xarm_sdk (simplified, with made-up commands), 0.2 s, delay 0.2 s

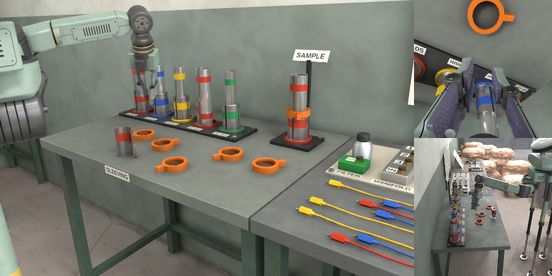R 744 204 140, 20 23 -95, -52 85 10, 24. Base. Camera -59 -757 412, 71 62 -34, 65 -76 -5
arm.set_servo_cartesian([744.4, 203.7, 139.8, 174.2, 16.6, -149.9])
arm.set_gripper_position(167)
base.move(0.0, 0.0, 0.0)

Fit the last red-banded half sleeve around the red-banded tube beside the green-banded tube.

arm.set_servo_cartesian([650.2, 149.4, 137.4, 177.3, 17.6, -114.1])
